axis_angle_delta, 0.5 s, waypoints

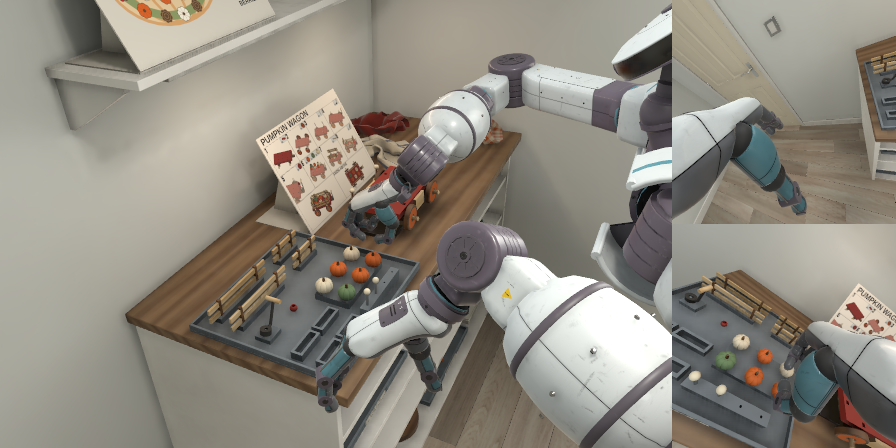R 663 17 113, 0 0 -100, 100 3 0, 9, tips 24 37 133, 26 79 135, 9 54 92. L 379 538 269, 1 0 -100, -83 -56 -1, 119, tips 21 14 152, 30 -130 154, 6 -130 154. Base. Camera 120 1052 897, 44 -72 -53, -87 -49 -6

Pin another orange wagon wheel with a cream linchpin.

right position: -5.3 6.9 -1.9; rotation: 0.00 0.00 1.00 14.4; gripper: 0.9; thumb: 0.1 0.1 0.0; middle: 0.0 0.0 0.0
left position: 0.0 0.0 0.0
